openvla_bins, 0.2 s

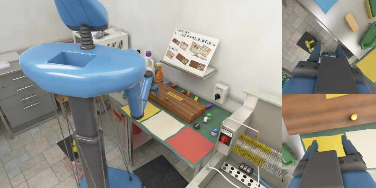R 113 -1 1722, 25 65 72, 69 40 -61, 80. L -362 -94 1842, 9 60 80, 97 14 -22, 50. Base. Camera 1949, 0 -83 -56

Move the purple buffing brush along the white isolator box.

128 128 128 128 128 128 218 128 128 128 128 128 128 137 136 123 130
